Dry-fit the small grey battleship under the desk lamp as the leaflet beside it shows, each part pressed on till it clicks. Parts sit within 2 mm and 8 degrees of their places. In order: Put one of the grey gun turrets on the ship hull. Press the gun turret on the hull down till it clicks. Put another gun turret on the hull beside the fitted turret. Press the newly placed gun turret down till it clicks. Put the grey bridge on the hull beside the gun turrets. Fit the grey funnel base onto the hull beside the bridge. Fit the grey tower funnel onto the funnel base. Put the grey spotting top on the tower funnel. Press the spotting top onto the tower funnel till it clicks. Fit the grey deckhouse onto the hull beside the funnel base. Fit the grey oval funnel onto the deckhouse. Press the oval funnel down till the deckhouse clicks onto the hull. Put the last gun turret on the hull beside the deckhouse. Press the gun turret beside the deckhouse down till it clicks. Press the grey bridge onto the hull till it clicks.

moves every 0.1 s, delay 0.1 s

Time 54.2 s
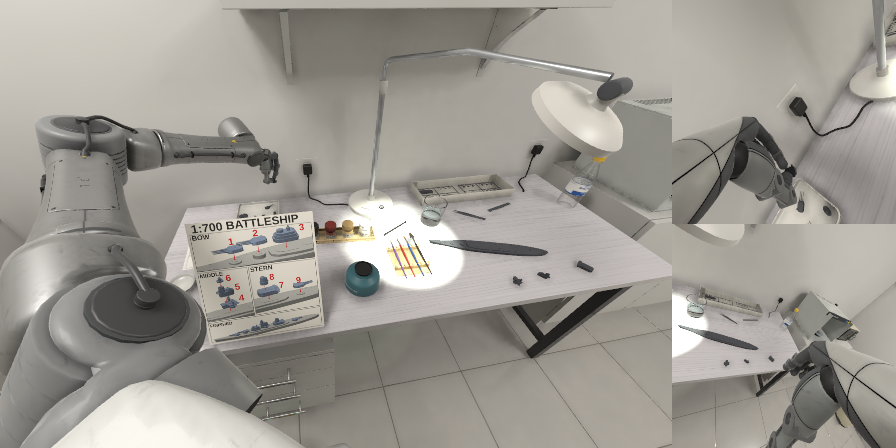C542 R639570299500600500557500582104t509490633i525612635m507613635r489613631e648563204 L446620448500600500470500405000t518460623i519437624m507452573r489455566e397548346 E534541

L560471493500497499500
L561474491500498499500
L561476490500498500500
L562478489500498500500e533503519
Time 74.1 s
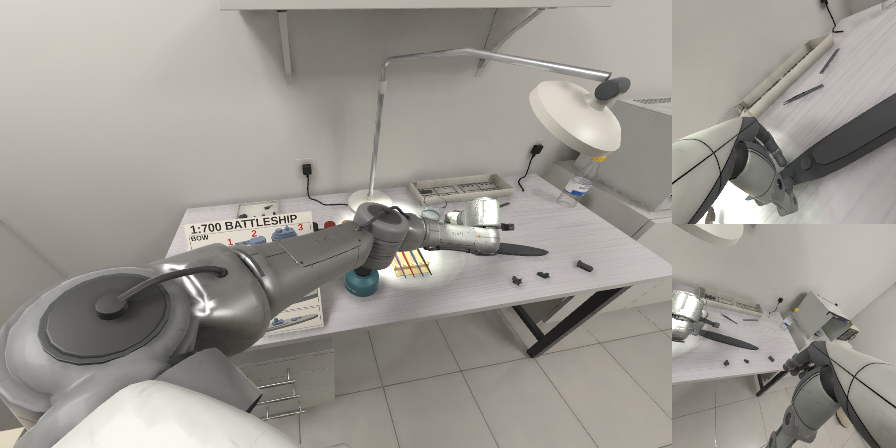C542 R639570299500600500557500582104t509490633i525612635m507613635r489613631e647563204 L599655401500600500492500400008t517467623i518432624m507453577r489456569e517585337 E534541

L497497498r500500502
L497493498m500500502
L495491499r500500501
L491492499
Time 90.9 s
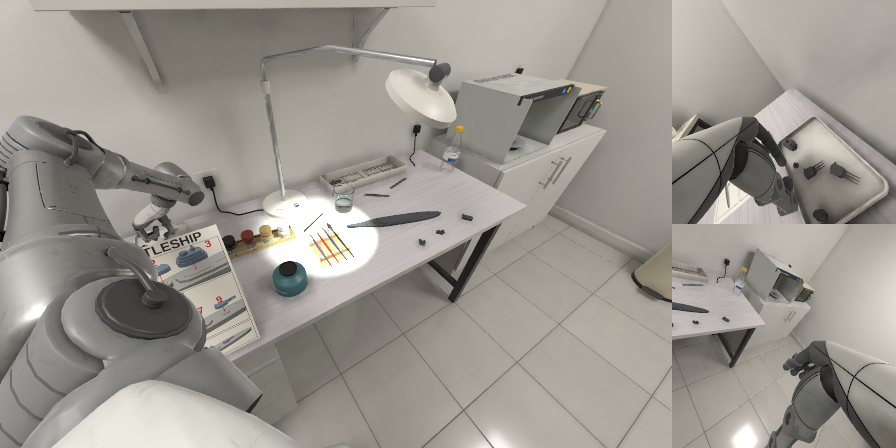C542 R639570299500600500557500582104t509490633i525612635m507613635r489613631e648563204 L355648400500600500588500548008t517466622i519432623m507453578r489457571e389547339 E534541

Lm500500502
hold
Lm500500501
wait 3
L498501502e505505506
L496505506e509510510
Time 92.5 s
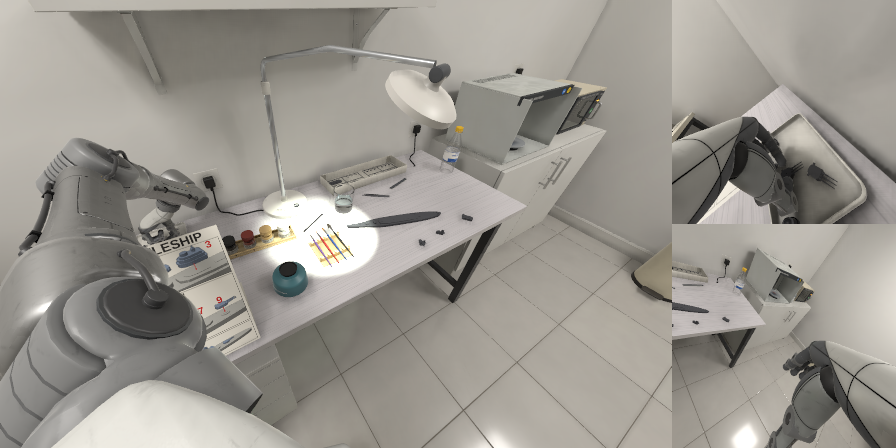C542 R639570299500600500557500582104t509490633i525612635m507613635r489613631e648563203 L352657405500600500588500548008t517466622i519432623m507453580r489457571e395558344 E534541

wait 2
Lt501497500i500503500
Lt501495500i500504500
Li500504500
Lt501495500i500504500
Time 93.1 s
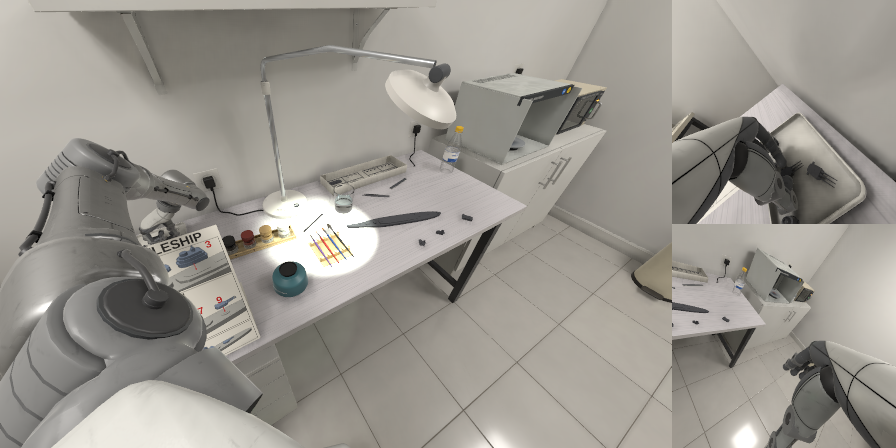C542 R639570299500600500557500582104t509490633i525612635m507613635r489613631e648563203 L352657405500600500588500548004t517464622i519434623m507453580r489457571e395558344 E534541

Lt501495500i501504500
Lt500499500i500501500
Lt500498499i500502499m500500499r500500499
Lm500500497r500500497
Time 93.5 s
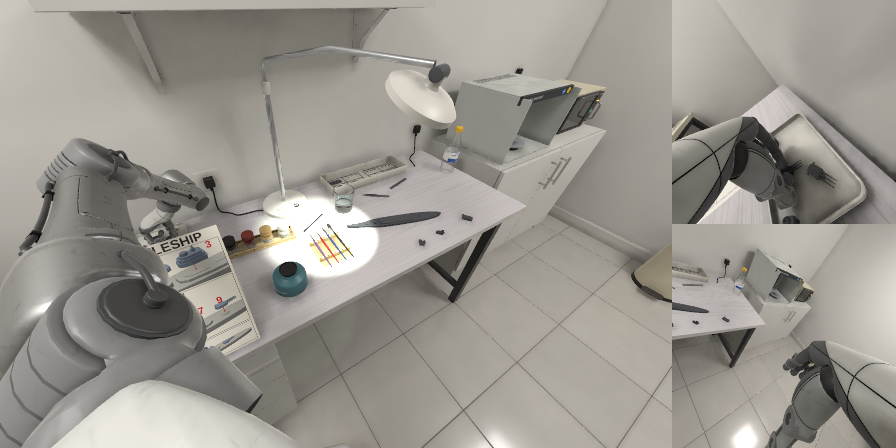C542 R639570299500600500557500582104t509490633i525612635m507613635r489613631e648563204 L352657406500600500588500548000t518461623i519436624m507453580r489457571e395558345 E534541

Lt500496499i500504499
L500499498m500500497r500500497
Lm500500497r500499498
hold
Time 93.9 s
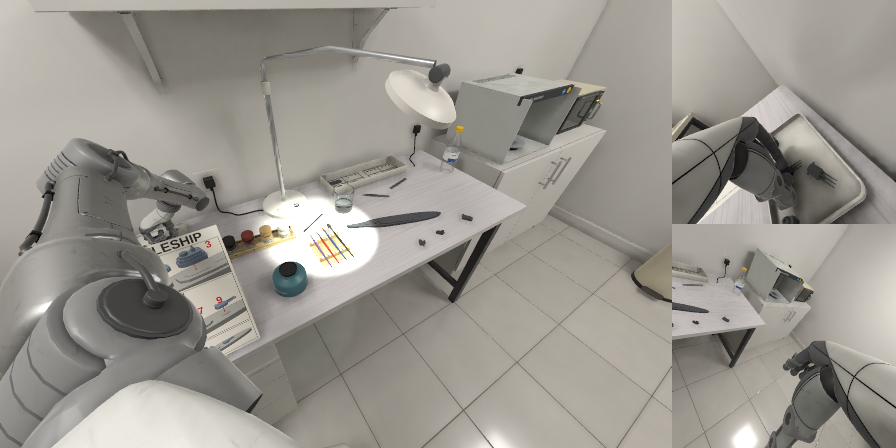C542 R639570299500600500557500582104t509490633i525612635m507613635r489613631e648563204 L352657405500600500588500548000t518461623i519437624m507453577r489457568e395558344 E534541

hold
L500497499
L500495499
L500491499
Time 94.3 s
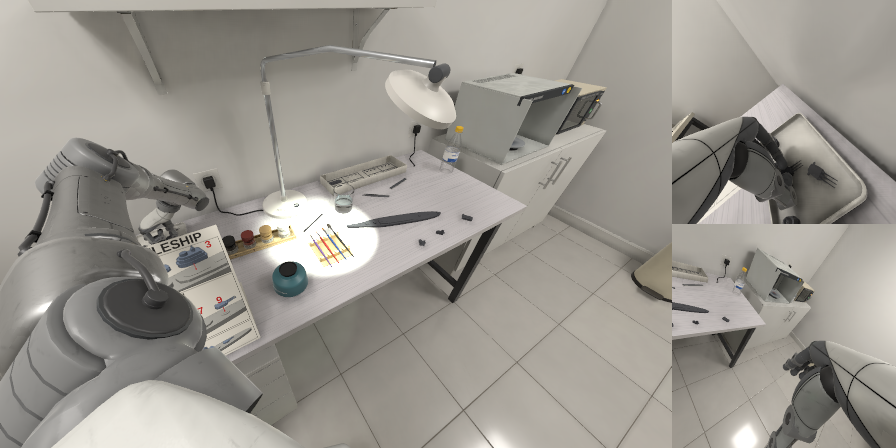C542 R639570299500600500557500582104t509490633i525612635m507613635r489613631e648563204 L352657405500600500588500548000t518461623i519437624m507453574r489456566e395557344 E534541

L500487499
L500486498
L500487498
L500489499
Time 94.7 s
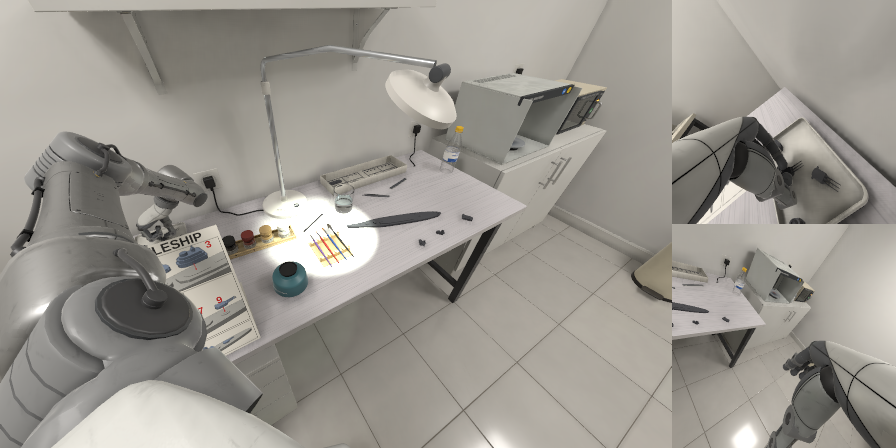C542 R639570299500600500557500582104t509490633i525612635m507613635r489613631e648563203 L352652405500600500588500548000t518460623i519437624m507453574r489456566e393553343 E534541

L501492499
hold
L500498499
hold
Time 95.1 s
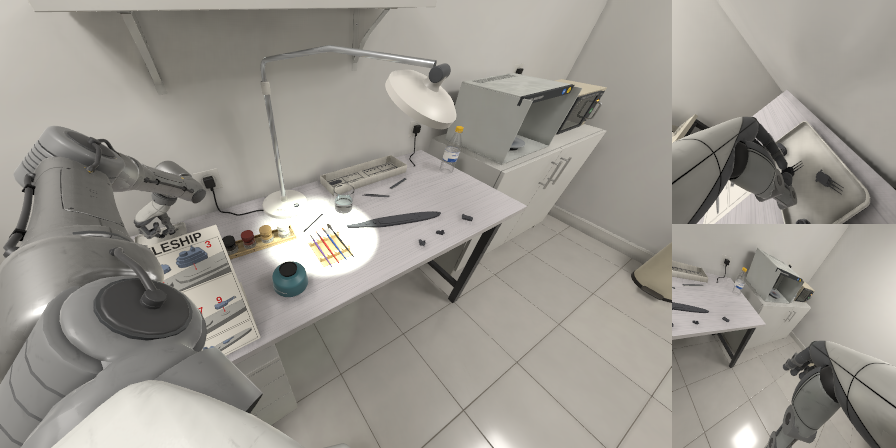C542 R639570299500600500557500582104t509490633i525612635m507613635r489613631e648563203 L352650405500600500588500548000t518460623i519437624m507453574r489456566e393552343 E534541

hold
L504488501500502500500
L510478504500506500500
L522472511500515500500
L536471518500524500500
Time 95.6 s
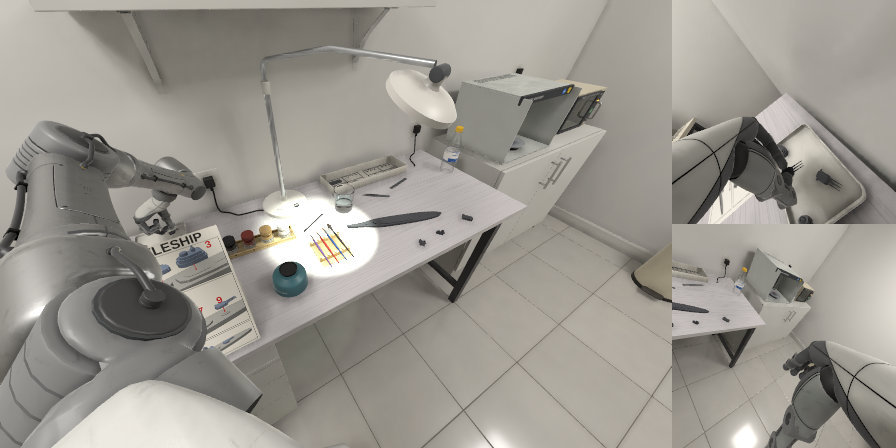C542 R639570299500600500557500582104t509490633i525612635m507613635r489613631e648563203 L354645406499600500590500544000t518460623i519437624m507453574r489456566e392549341 E534541

L546474522500531500500
L551480523500535499500
L553485522500536499500
L554488519500537499500
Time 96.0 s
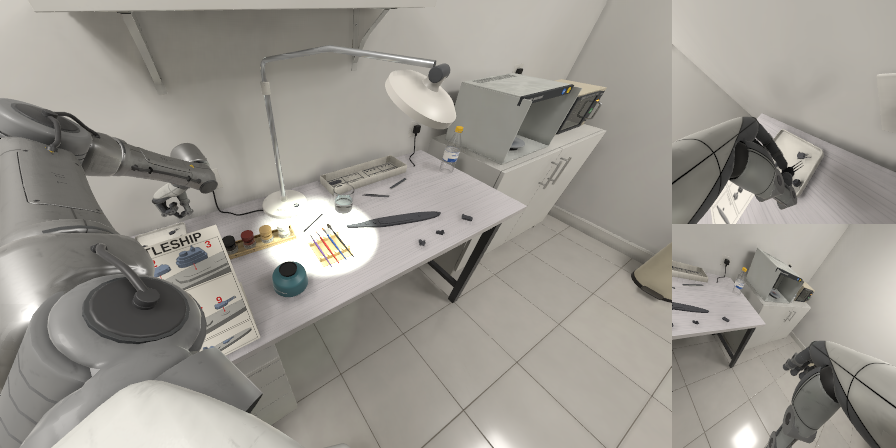C542 R639570299500600500557500582104t509490633i525612635m507613635r489613631e648563204 L373635416499600500600501502000t518460623i519437624m507453574r489456566e389540338 E534541

L554490516501537499500
L553492513501537499500
L553494511500537499500
L553495509500537499500e502497501
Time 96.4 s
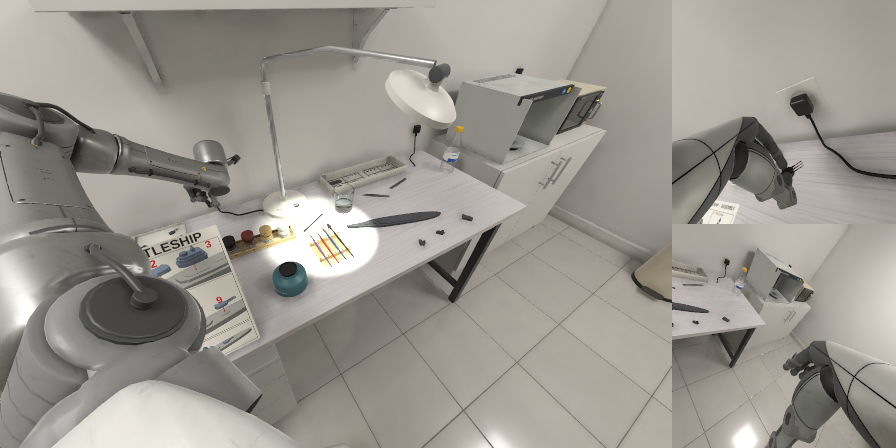C542 R639570299500600500557500582104t509490633i525612635m507613635r489613631e648563204 L399630424499600500582500443000t518460623i519437624m507453574r489456566e388537336 E534541

L552496506500537499500e502497501
L552497503500536499500e501500501
L552497500501537499500e502500502
L551498498501537499500
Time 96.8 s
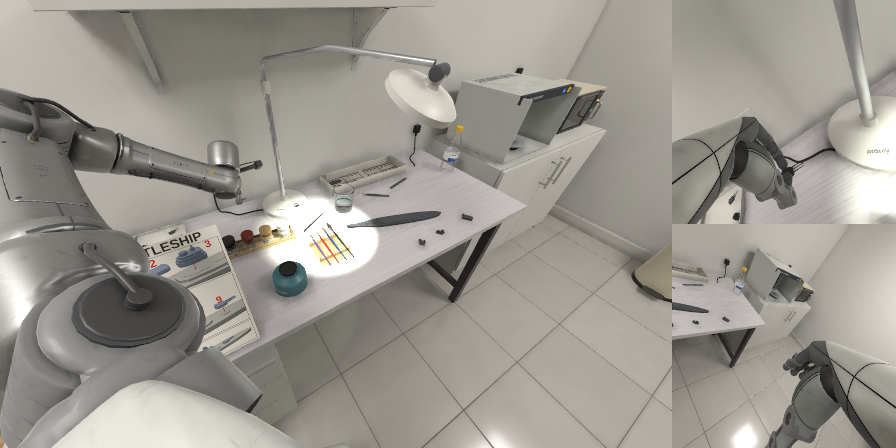C542 R639570299500600500557500582104t509490633i525612635m507613635r489613631e648563204 L419629427499600500547500412000t518460623i519437624m507453574r489456566e388536336 E534541

L551499496500537499500
L551500493499537499500
L552500491500537499500
L552500489500537499500
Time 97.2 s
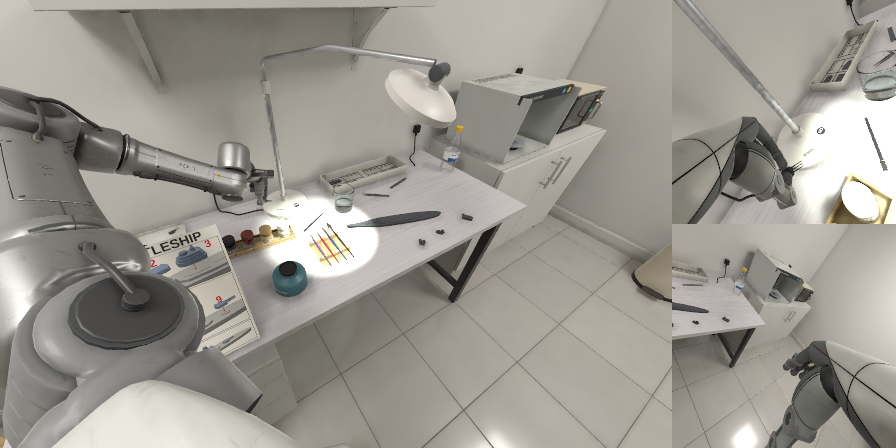C542 R639569299500600500557500582104t509490633i525612635m507613635r489613631e648563204 L444628425499600500486500401000t518460623i519437624m507453574r489456566e390537339 E534541

L551501486500537499500
L550501484500536499500
L551502481499537499500
L551502479499537499500e526495520
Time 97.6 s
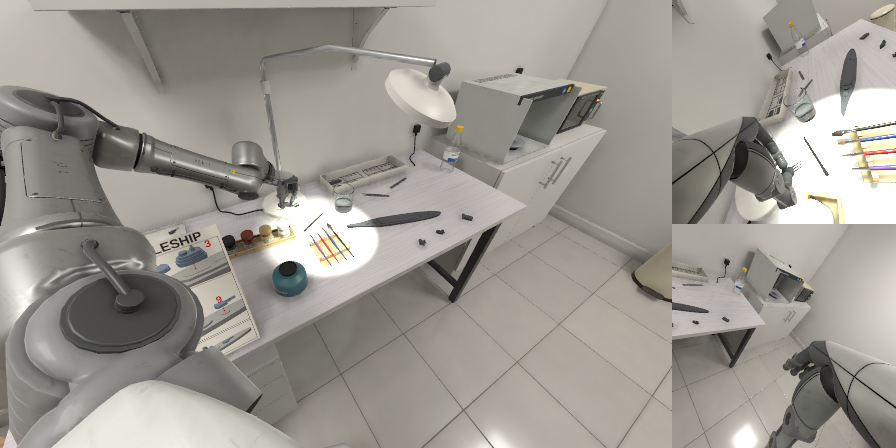C542 R639569299500600500557500582104t509490633i525612635m507613635r489613631e648563204 L463629420499600500442500419000t518460623i519437624m507453574r489456566e394538342 E534541

L551503477500536500500
L550503474500536500500
L549504471499536500500
L547503471499534499500
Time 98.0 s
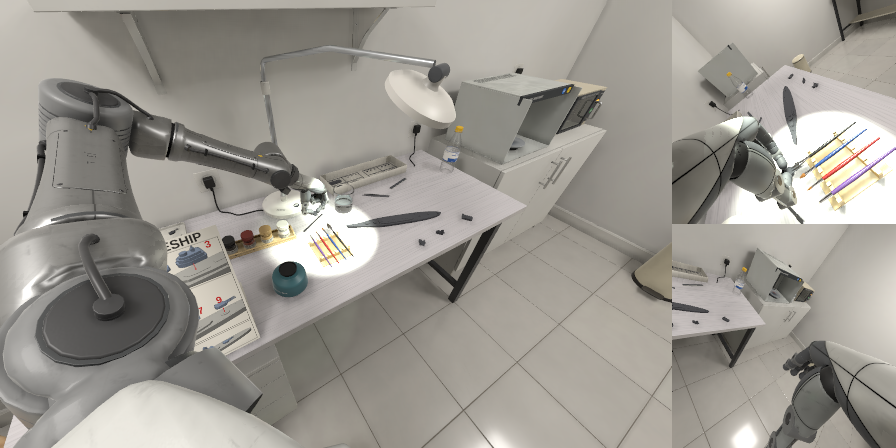C542 R639570299500600500557500582104t509490633i525612635m507613635r489613631e648563204 L485631410500600501408500461000t518460623i519437624m507453574r489456566e404537350 E534541

L539504474499528500500
L530504479499522500500e524512514
L521504484499516500500e520510511
L513504490500510500500
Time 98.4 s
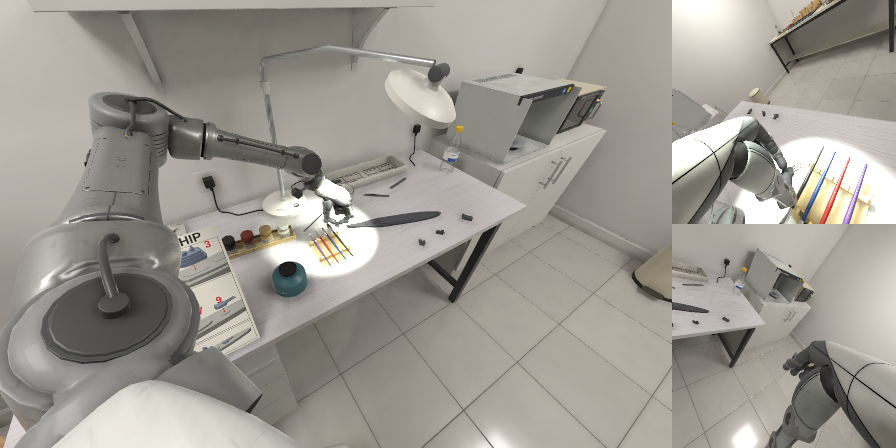C542 R639570299500600500557500582104t509490633i525612635m507613635r489613631e648563203 L502633399500600500400500503000t518460623i519437624m507453574r489456566e414543356 E534541

L505502494500505500500
hold
hold
hold
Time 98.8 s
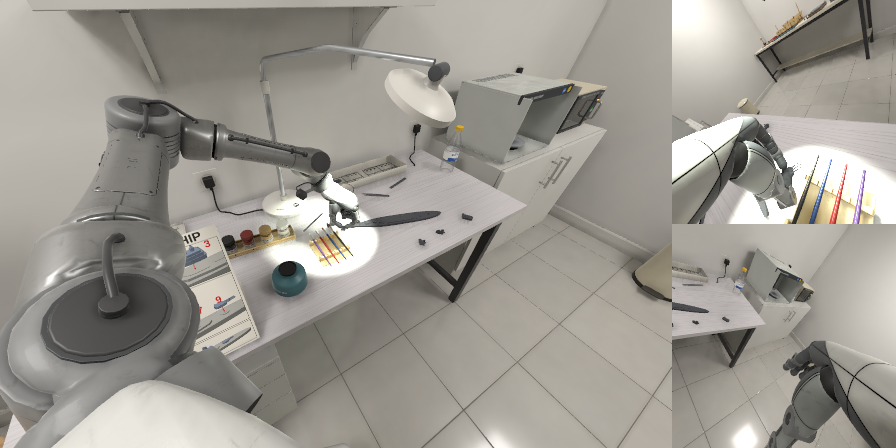C542 R639569299500600500557500582104t509490633i525612635m507613635r489613631e648563203 L505633397500600500401500513000t518460623i519437624m507453574r489456566e417544358 E534541

hold
B505497501
B514493502
B524488504
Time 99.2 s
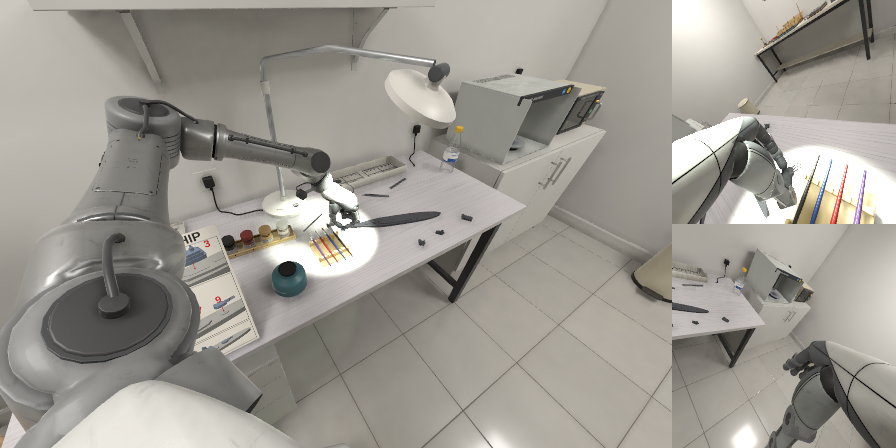C542 R639569299500600500557500582104t509490633i525612635m507613635r489613631e648563204 L506633397500600500401500513000t518460623i519437624m507453574r489456566e417544358 E534541

B533483506
B541479508
L501499499 B547476509
B550474509
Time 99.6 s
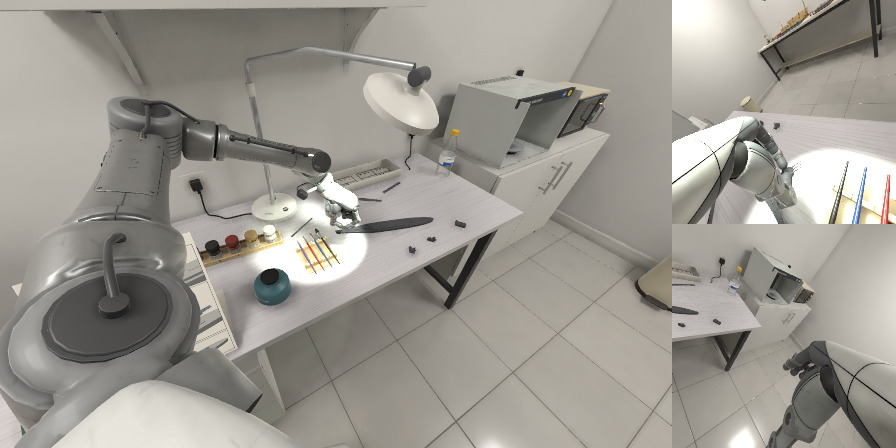C542 R639570299500600500557500582104t509490633i525612635m507613635r489613631e645563202 L506634397500600500401500513000t518460623i519437624m507453574r489456566e415545357 E534541

B551473509
B551473509
B549475509
B545477508
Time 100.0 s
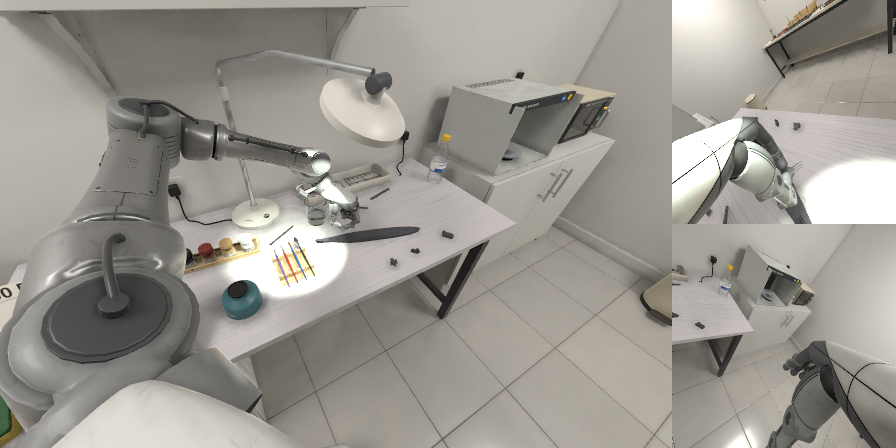C542 R639569299500600500557500582104t509490633i525612635m507613635r489613631e645563202 L505634397500600500401500513000t518460623i519437624m507453574r489456566e414544357 E534541

B538480507
B530484505
B521489504
B512494502
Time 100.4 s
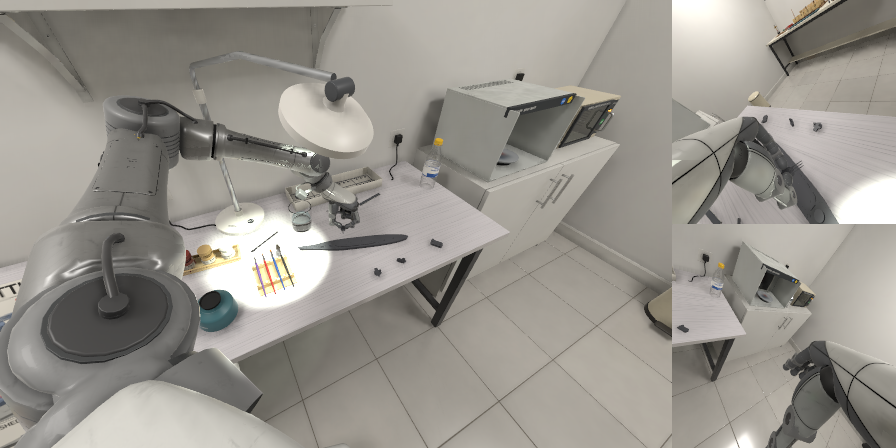C542 R638570298500600500557500582104t509490633i525612635m507613635r489613631e646563202 L505634397500600500401500513000t518460623i519437624m507453574r489456566e414544356 E534541

hold
hold
hold
hold
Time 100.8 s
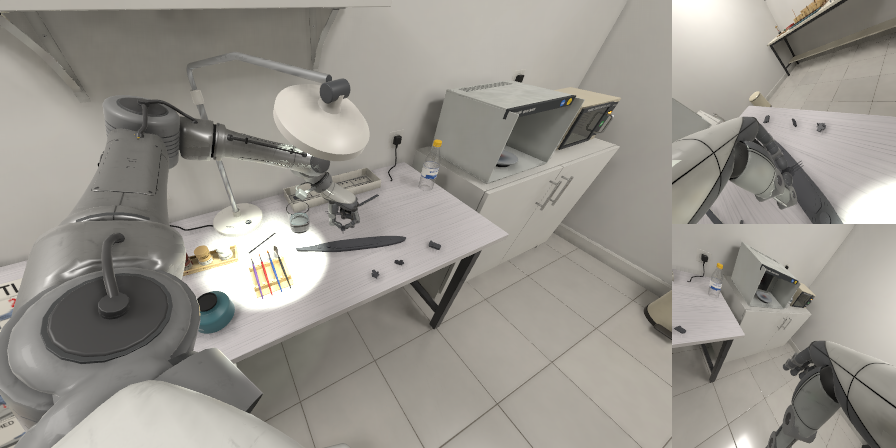C542 R639569299500600500557500582104t509490633i525612635m507613635r489613631e648563204 L505633397500600500401500513000t518460623i519437624m507453574r489456566e417544358 E534541

hold
hold
hold
hold
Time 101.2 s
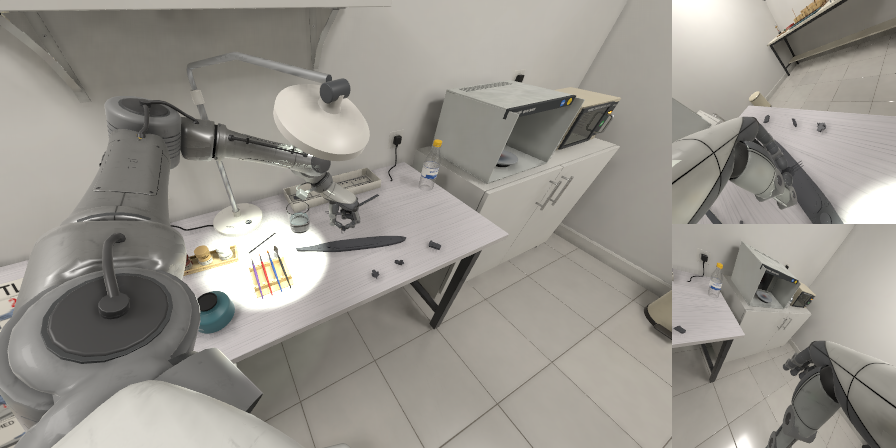C542 R639570299500600500557500582104t509490633i525612635m507613635r489613631e648563203 L505634397500600500401500513000t518460623i519437624m507453574r489456566e417544358 E534541

Lt500497499i501504498m500500499r500500499
hold
L500500499500503500500
L499501498500508500500
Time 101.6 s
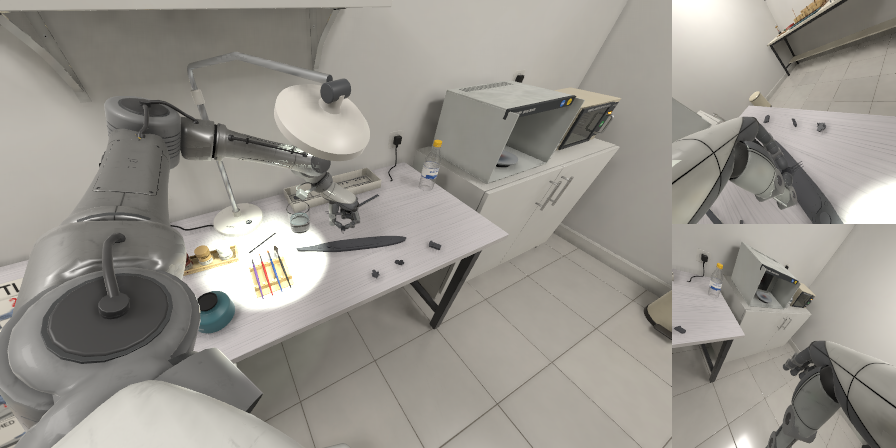C542 R639569299500600500557500582104t509490633i525612635m507613635r489613631e648563204 L505634397500600500401500513000t518461623i519437624m507453574r489456566e417544358 E534541

L497503498500515500500
L496504498500522500500
L495506498500527500500
L495508498500531500500e523518510
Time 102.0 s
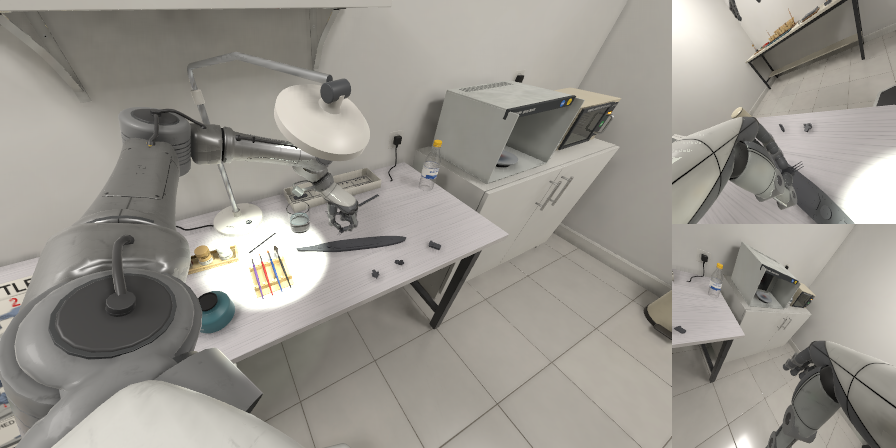C542 R639569299500600500557500582104t509490633i525612635m507613635r489613631e648563204 L504636397500600500410500544000t518461623i519437624m507453573r489456566e421551360 E534541

L494510498500533500500e529518510
L494510500500533501500e532519510
L493511501500532501500e533519509
L493512502500531501500e533516507
